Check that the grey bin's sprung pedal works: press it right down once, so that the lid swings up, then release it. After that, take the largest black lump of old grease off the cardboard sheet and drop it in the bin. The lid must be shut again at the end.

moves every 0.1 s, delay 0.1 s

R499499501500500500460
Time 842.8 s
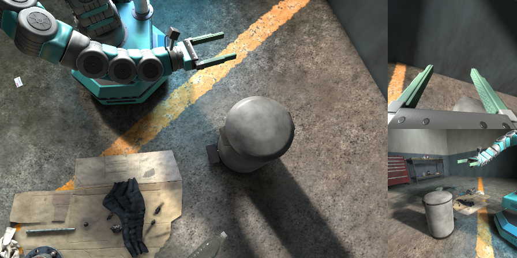C574 R528672365594507532533476409080e409635348

R497507498500501502460
R495520495499501505460
R492533491498502509500
R489544488498503513460
R487550487498504515460
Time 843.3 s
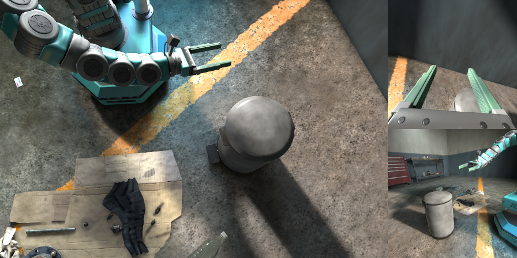C574 R525683362594517530533477408062e409636347

R487551486497504515460
R487550487497503515460
R487551486497504515460
R487550485497504515500
R486550484496504515500
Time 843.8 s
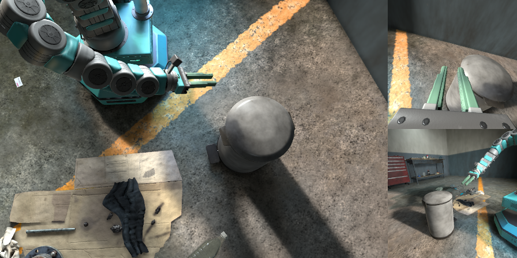C574 R518711354588542522532482407017e412639343

R486549483496504514500
R486548482495505513500
R486548480494505513500
R485547478494505513500
R485545476493506512500
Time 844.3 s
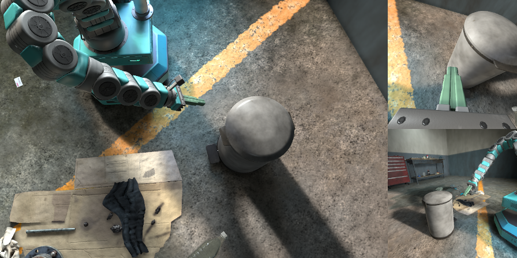C574 R511739344576564511529482406000e416648337

R486545475492506511500
R489545474492505510500
R492544474492505509500
R496544474492505508500e506540493
R502543474492504506500e513537494
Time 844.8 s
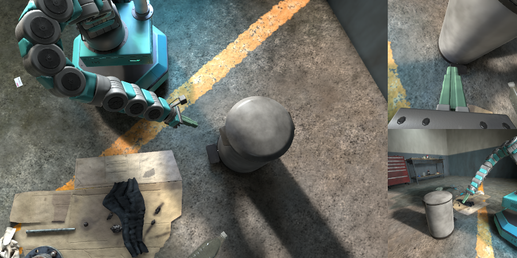C574 R505764330564577495524474406000e415667331

R509540475492503503500e521533493
R512538476493502501500e525529494
R519532479495500499500e533522493
R525528481496499498500e540518493
R519527482495500499500e535518496
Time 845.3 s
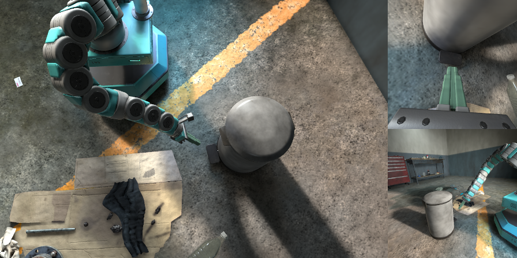C574 R510786316560578483522464409000e426684328

R513523488496501499500e527516498
R510514492497501499500e520510499
R506506497498500500500
hold
hold
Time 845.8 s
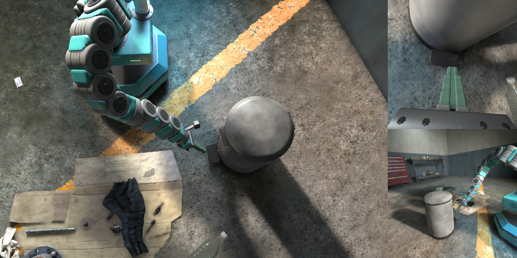C574 R515795311561577479521459411000e438691326

hold
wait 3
R499498500
hold
hold
R501501501
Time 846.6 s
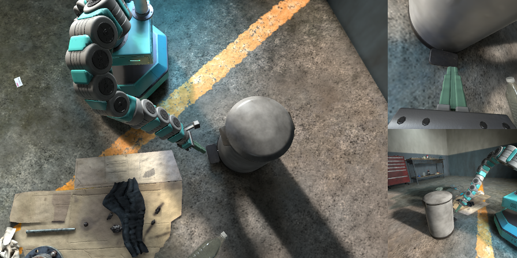C574 R515795311560577478521459411000e438690326

R507508500
R514516499
R519521499e539511501
R521522500e549510496
R517522500e544511496
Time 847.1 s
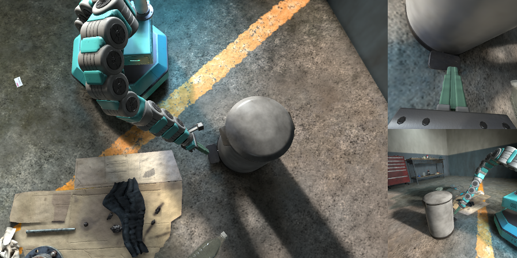C574 R520802311560577479521459411000e448694327

R511519500e531513499
R505515500
R502512501
R501511500500501499500
R501514501
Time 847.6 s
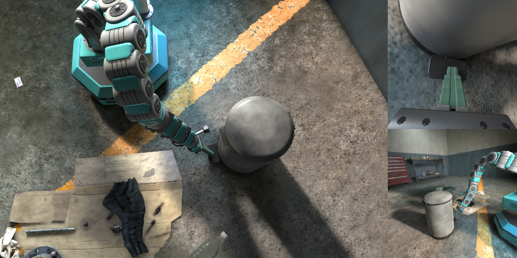C574 R525811311560577479521459411000e462699326

R500515501
R500515501
R500515501
R500515501
hold
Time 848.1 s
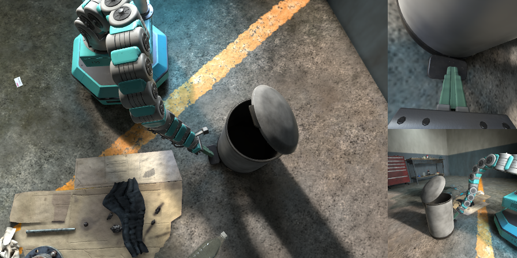C574 R525815311561576478520458411000e465704326

R500506501
hold
hold
R500497501
R500492501
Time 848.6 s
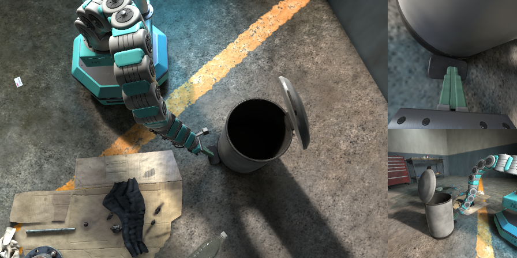C574 R525818311561576478520458411000e467706326

R500487501
R500485500
R499486500
R499487501
R500484501
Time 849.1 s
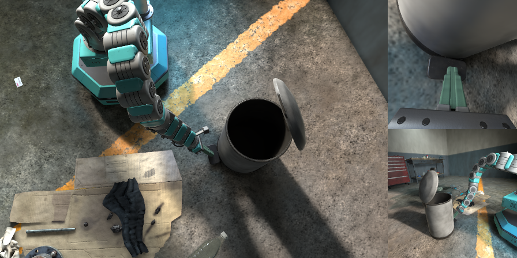C574 R525812311561576478520459411000e463700326

R501478500499499499500
R501466499498498497500
R500456499497496495500e475475494
R500449500497494493500e473469492
R500447502497494492500
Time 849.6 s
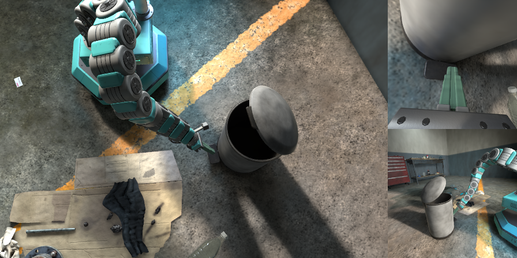C574 R525797311564573478521455413000e454690325

R500445501496494492500
R500444502496493492500
R500445501497494492500
R500445500497494492500
R500449502497494493500
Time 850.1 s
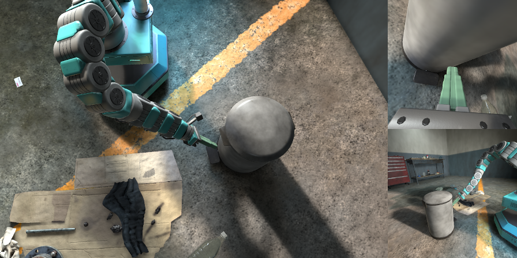C574 R526768311576563481523447419000e437674324

R500453502497495493500
R500464503498496494500
R500474502498497496500
R500487502499498498500
Re516483495
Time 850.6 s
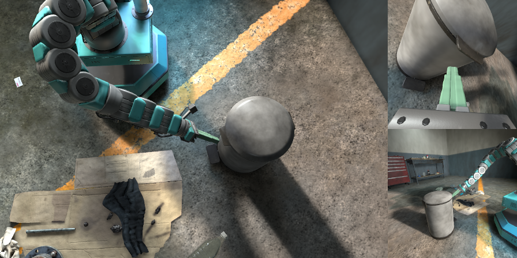C574 R525746311583554484524440423000e423667328

hold
hold
hold
R500499500
hold
R503495501
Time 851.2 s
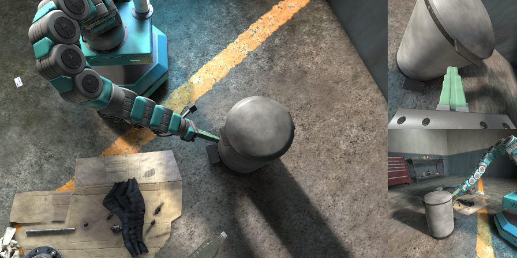C574 R526746312583553485524440424000e427662327

R508487502
R509480502
R506476501
R504470501
R506463502499500498500
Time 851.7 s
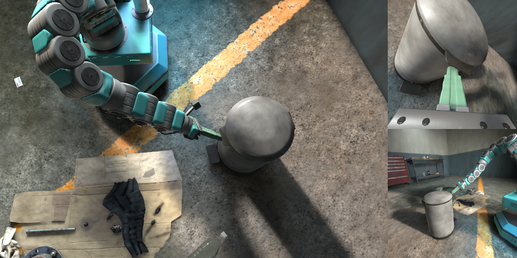C574 R529739312583553485524440424000e428657329

R511457504499500496500
R517451505499499494500
R523449506499499492500
R527451508498500490500
R530453509498500490500
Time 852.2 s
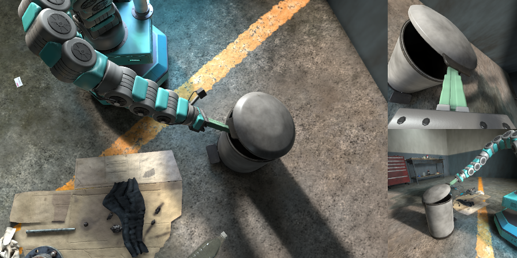C574 R535715314587546485520437425000e429643336

R535457510498500490500
R540463511498500490500
R544469512498500490500
R547475512498499491500
R549478512498499492500e546495511
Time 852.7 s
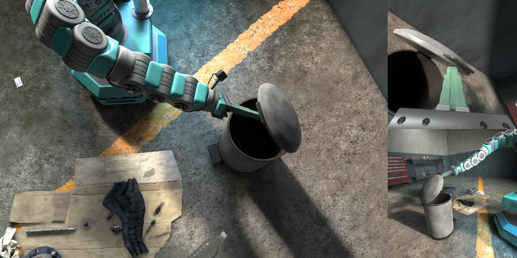C574 R555694319594530482508433426000e439638341

R547485513499500494500
R545490512
R538492510499501498500
R529496508
R517498505
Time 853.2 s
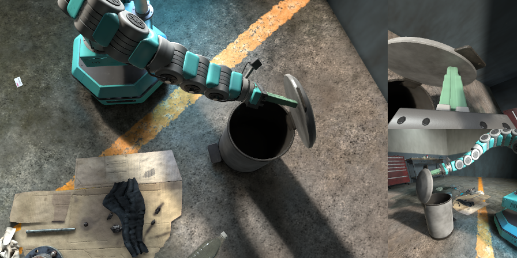C574 R580686325596522483503431427000e462636347

R507499501
R501499500500500499500
hold
hold
R486502496500500500540
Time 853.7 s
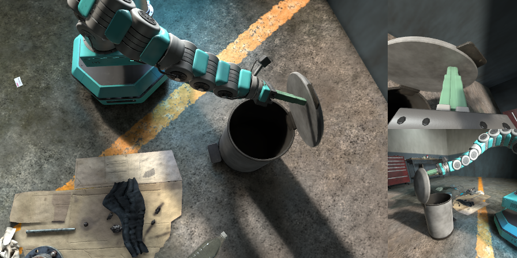C574 R584686326596521483502431428000e467637349

R471506490500500500540
R459508484500500500540
R453511482500501501540
R450515481501502502540e458506485
R451517478502503504538
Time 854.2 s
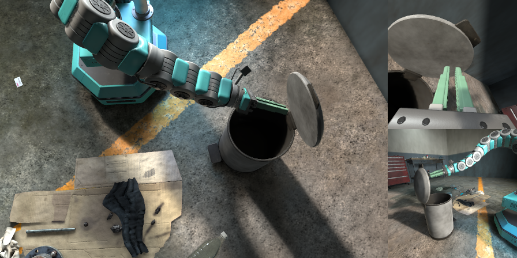C574 R568690320596521481501431427016e452639342

R453521476503505505500
R454524475503507507500
R455526473504509508500
R456526473504509508500e480497497
R456527474504509508500e484496497
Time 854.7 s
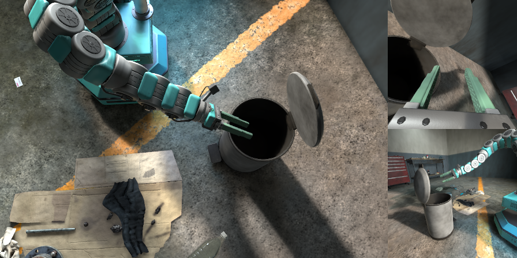C574 R543703307591531472499435424054e433642337

R456527473504509508500e485496497
R456526472504510508500e487497497
R456526473504510509500e488499496
R456526473504509508500e488499495
R455527473505509508500
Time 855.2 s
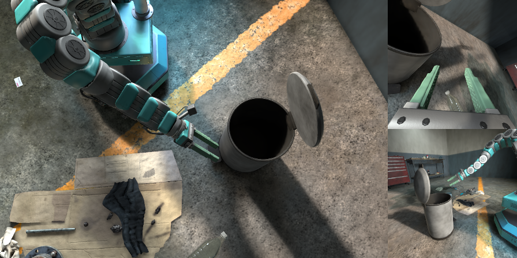C574 R519718292579546460494440420054e424641335

R455528474505509508500
R456527475505509507500
R457527475506508506500
R457527475506508506500
R457526475506507506500
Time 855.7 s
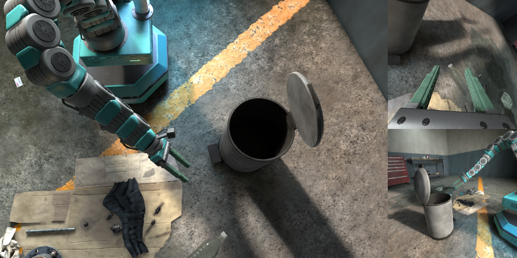C574 R495733277566559454488447416054e414646330

R458525475506507505500
R461523476506507504500
R464522479506506504500
R467521482506505503500
R473518486505503502500
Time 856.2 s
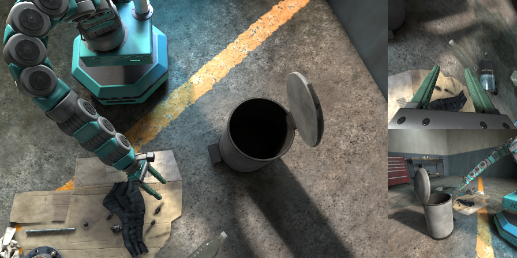C574 R473747264555569454482456412054e400659328

R477515487504503501500
R476516486505504501500
R471519483506504501500
R464523479508504500500
R461526477509504500500
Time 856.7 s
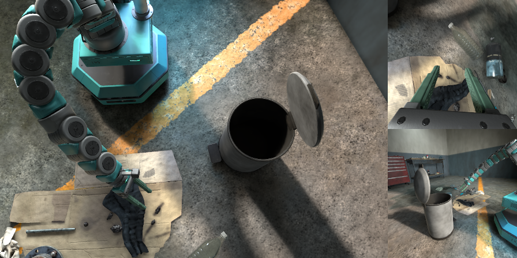C574 R458758256551575458477465409054e398665325

R461525477508504500500e510515475
R462526478508504499500e506517470
R463526478508503499500e504521468
R464526478508503499500e500525468
R465528479508503499500e494529469
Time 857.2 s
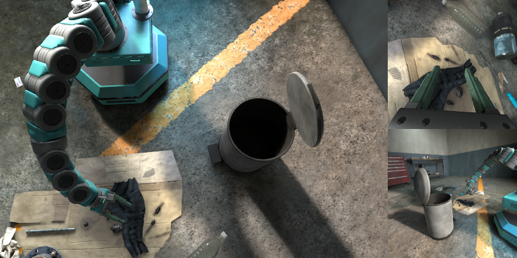C574 R437773243550580468471481406054e401674311

R465531480507502499500e486534468
R466535482507502499500e482540471
R468538483506501498500
R474540486504500498500
R480537490503499499500
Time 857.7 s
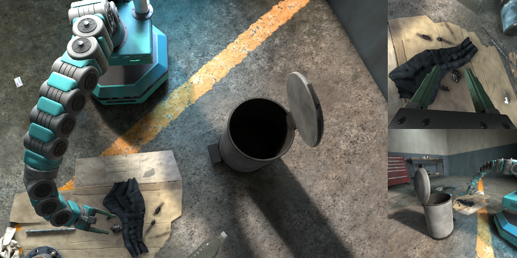C574 R419791233552583479468496405054e394695295

R485528493502499499500e472531490
R492516495501500499500e474514492
R494506498
R497501500
hold
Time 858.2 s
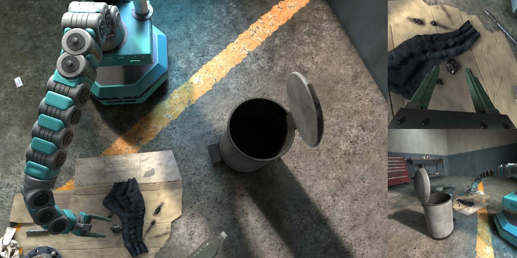C574 R412805229553583484470501405054e386713291

R499498500
hold
R500498500
R501498499
hold
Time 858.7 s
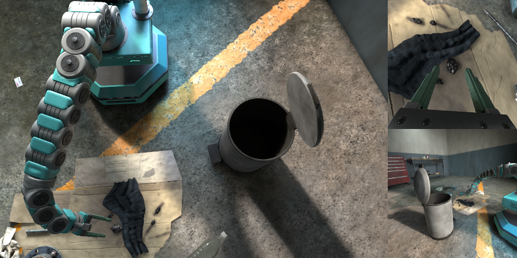C574 R412805229553583483469500405054e385712291

hold
hold
R505510499499500499500
R509522497499500497500
R510528497e499538502
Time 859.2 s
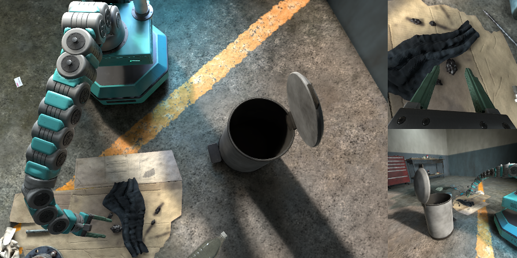C574 R413806229553583482469500405054e386714291

R508525497499501498500e497533503
R506520498e498529504
R503518499
R502508498
hold
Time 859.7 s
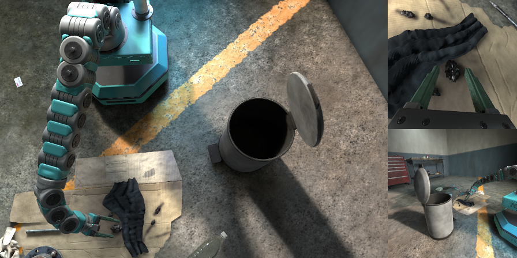C574 R417819227556581482469500405054e386731292

hold
hold
hold
R499500501
hold
hold
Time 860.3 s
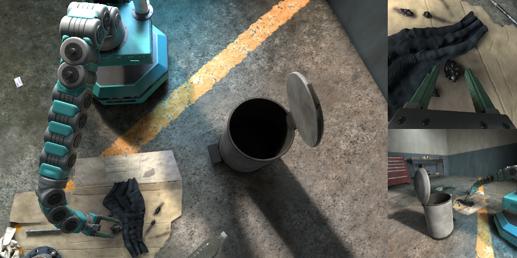C574 R417820227556581482468500405054e386732293

hold
R500499500500500500475
hold
hold
hold
hold
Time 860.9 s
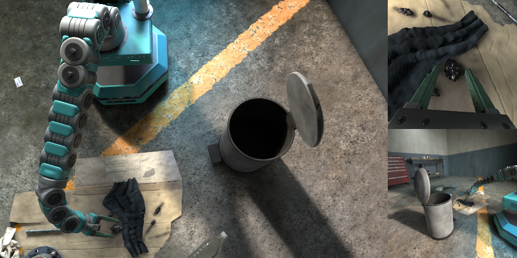C574 R417820227556581482468500405054e385733293

hold
R500499501
hold
R501501501500500500495
hold
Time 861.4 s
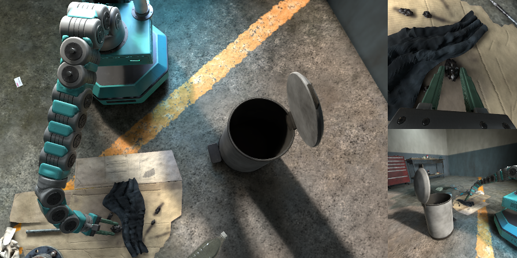C574 R417820227556581481468500405031e385732293

hold
R496489502
R491476503
R493466505499499500496
R500461508499498500500
R514461514498497500496
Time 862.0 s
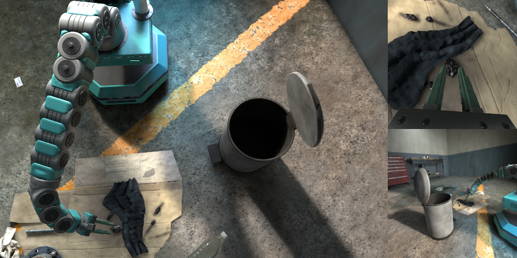C574 R414811229556580481469499405023e383719291

R527463519497495501500
R536465523498494501496
R525478515499496500500
R509492505500498500496
R501499500
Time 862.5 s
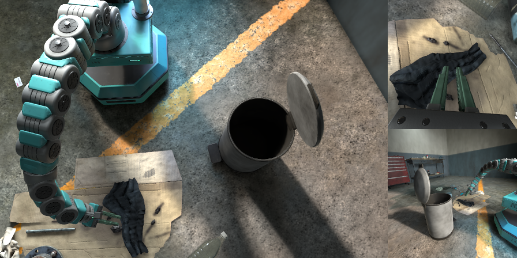C574 R426794238557580481475495403015e389693293

R500498500500500500497
Re503503501
R500499499500500499497
hold
R501499500
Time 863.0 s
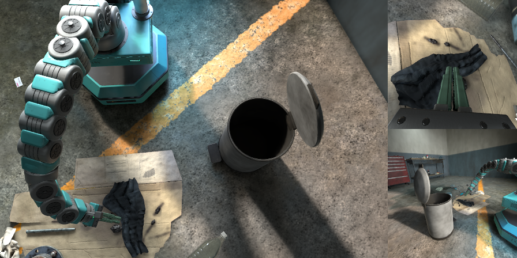C574 R427794237557580481475495403000e390694293

R500499500
R499502500
R500509500e499512499
R501517501e500519499
R500522501e500525500
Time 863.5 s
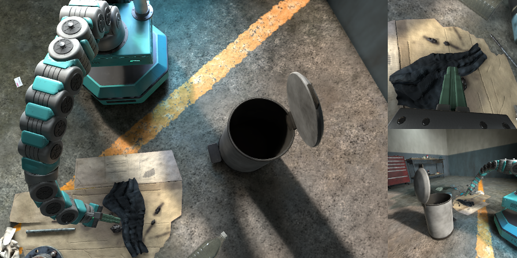C574 R426796237558580481476495403000e390696293

R499522500e500526500
R499520500e500524500
R500514500
R501506500
hold
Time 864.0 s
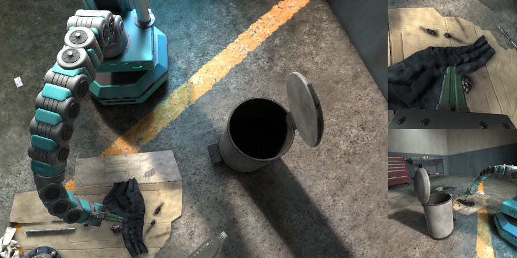C574 R426807237558580482475495403000e390707293

R500500501e501503500
Re500502500
hold
R498498498500500501540
R493499494501497504540
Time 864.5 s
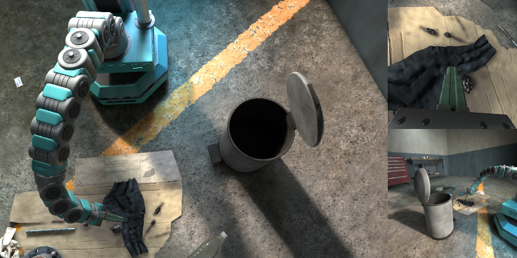C574 R426808238557580482475495403000e390708293

R487498489503495507540
R483499486504494509540
R480499484503493510540
R482498485503494509537
R486499489503495508500
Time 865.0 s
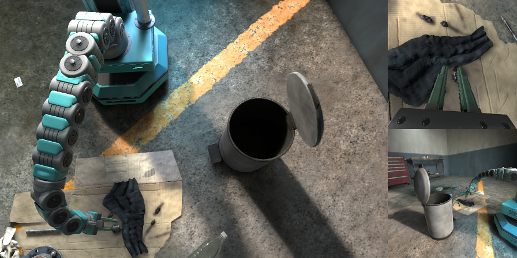C574 R419807231548587491485498401024e392712289

R491498492502496505500
R496499498501498502500e495511499
R499499500
hold
R500501500
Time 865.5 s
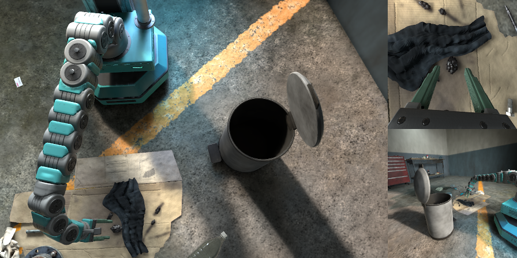C574 R415807228541591496491500400052e391720287

hold
R501504501500502499500
R505513500499504498500
R507521500499505498500
R506523500499504498500
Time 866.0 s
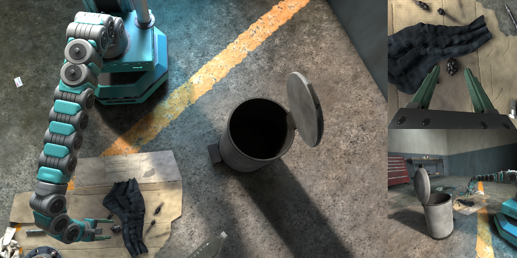C574 R416810228542591495488500401052e391722287

R504520500500503499500
R503517499
R502512499
hold
hold
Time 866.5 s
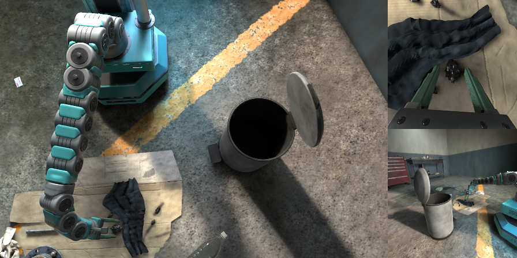C574 R418821228543590493484500401052e392732288

hold
hold
R500499500499500500476
hold
R500499500500500500500
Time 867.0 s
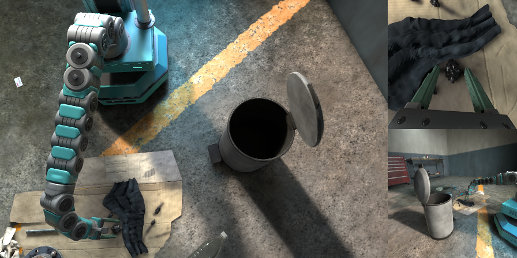C574 R418821228543590493484500401052e392731288

hold
hold
hold
hold
hold
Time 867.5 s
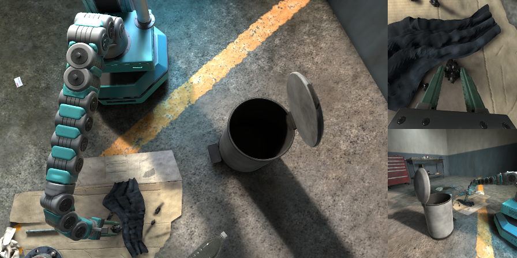C574 R418821227543590493484500401033e392732288

R500500501500500500492
hold
hold
hold
hold
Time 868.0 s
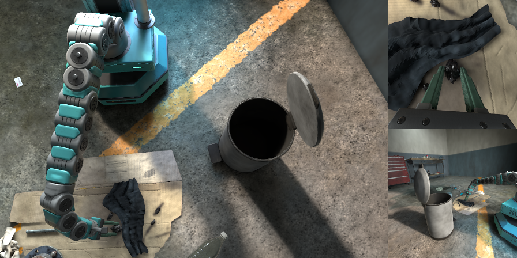C574 R418821227543590493484500401033e392731288

hold
R495488501500500500504
R491475502
R493463505499499500504
R501460509499498499500
R515460515498497499500
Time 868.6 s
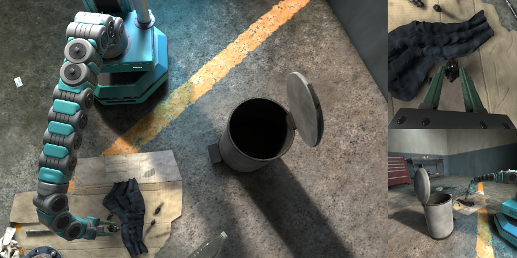C574 R416812229543590492484499401031e391719288

R528464519497496499500e520449509
R536465523497495499500e525452510
R539467523498495499500e521457512
R539466523498495499500e522460512
R538466522497495498500
